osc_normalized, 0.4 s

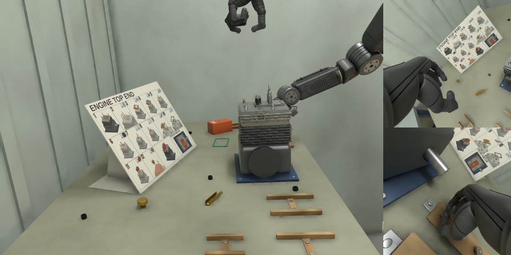R 524 -155 753, 1 0 -100, 87 50 1, 6, tips 14 25 90, 15 51 91, 5 37 56, -8 34 50, -18 34 45. L 453 270 1168, 0 0 -100, -100 0 0, 14, tips 14 -21 91, 14 -58 91, 5 -37 63, -8 -33 56, -18 -33 50. Base. Camera 226 1039 1184, 43 -86 -27, -90 -42 -8

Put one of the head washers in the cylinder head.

[-0.001, 0.002, 0.404, 0.000, 0.000, 0.000, 0.94, 0.000, 0.000, 0.000, 0.000, 0.000, 0.000, 0.000, 0.000, 0.000, 0.001, -0.001, 0.007, 0.005, -0.001, 0.009, 0.000, 0.000, 0.000, 0.000, 0.000, 0.000, 0.65, 0.000, 0.000, 0.000, 0.000, 0.000, 0.000, 0.000, 0.000, 0.000, 0.000, 0.000, 0.000, 0.000, 0.000, 0.000, 0.000, 0.000, 0.000]
